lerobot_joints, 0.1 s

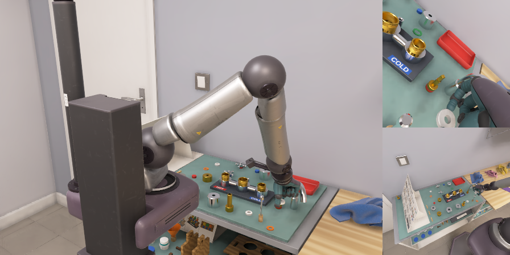R joints 72 54 37 113 -24 -3 -34, 459 -224 81, 0 0 -100, 100 8 0, 15, tips 18 26 106, 17 66 108, 6 45 64, -10 42 57, -22 41 52. Torso joints 737. Base. Camera -604 -604 724, 77 55 -32, 58 -81 -1
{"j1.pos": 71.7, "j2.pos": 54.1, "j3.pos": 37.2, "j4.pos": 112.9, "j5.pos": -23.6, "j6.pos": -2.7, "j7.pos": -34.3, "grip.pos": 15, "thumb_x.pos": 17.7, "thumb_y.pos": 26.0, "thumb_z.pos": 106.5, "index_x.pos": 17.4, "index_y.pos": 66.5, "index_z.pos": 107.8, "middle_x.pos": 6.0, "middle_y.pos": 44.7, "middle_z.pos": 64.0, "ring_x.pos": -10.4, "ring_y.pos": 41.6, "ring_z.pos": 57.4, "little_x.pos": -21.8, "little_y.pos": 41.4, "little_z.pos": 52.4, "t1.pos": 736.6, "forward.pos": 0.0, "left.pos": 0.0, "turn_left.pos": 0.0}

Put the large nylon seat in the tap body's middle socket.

{"j1.pos": 59.8, "j2.pos": 46.0, "j3.pos": 33.9, "j4.pos": 115.5, "j5.pos": -16.0, "j6.pos": -4.3, "j7.pos": -27.9, "grip.pos": 0, "thumb_x.pos": 17.2, "thumb_y.pos": 28.6, "thumb_z.pos": 105.2, "index_x.pos": 17.6, "index_y.pos": 62.1, "index_z.pos": 106.3, "middle_x.pos": 6.0, "middle_y.pos": 44.7, "middle_z.pos": 63.9, "ring_x.pos": -10.6, "ring_y.pos": 41.8, "ring_z.pos": 57.1, "little_x.pos": -21.1, "little_y.pos": 40.5, "little_z.pos": 53.1, "t1.pos": 736.4, "forward.pos": -0.1, "left.pos": 0.0, "turn_left.pos": 0.0}
